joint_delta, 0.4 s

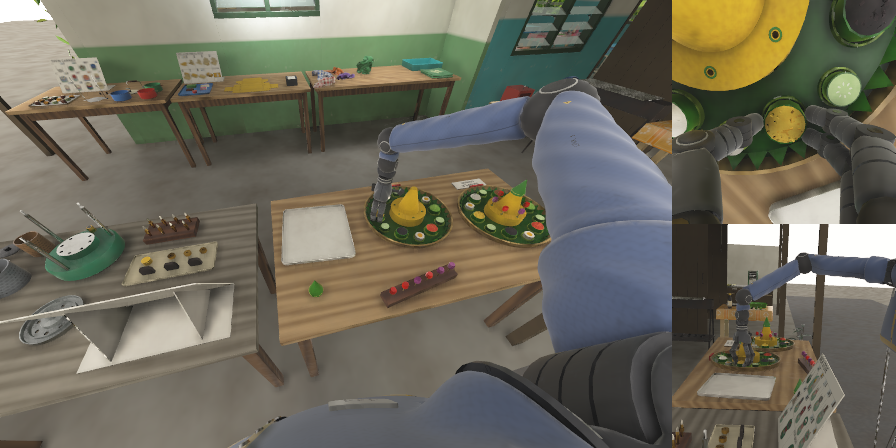R joints 97 42 -123 83 -62 8 -13, 841 -394 816, -1 0 -100, -82 57 0, 47, tips 0 -36 176, 15 34 178, -15 33 178. Torso joints 730. Base. Camera 132 -22 1549, 68 -16 -72, -23 -97 0

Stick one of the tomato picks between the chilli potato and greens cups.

R506502502504494501501506t500498500i500503500m500505500 B500500500
